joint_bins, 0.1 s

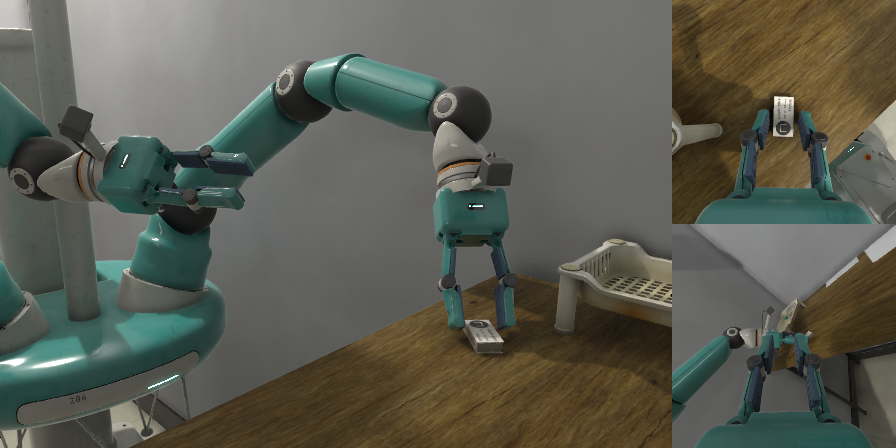R joints -28 17 132 -5 -48 33, 528 39 161, 84 55 0, 36 -56 -74, 26. L joints 4 42 59 5 53 132, 700 225 24, 45 -34 -82, -61 -79 0, 38. Torso joints 283. Camera 1030 -233 260, -75 61 -25, 63 78 0

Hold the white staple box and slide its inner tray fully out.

128 128 128 128 128 128 70 128 128 128 128 128 128 102 128
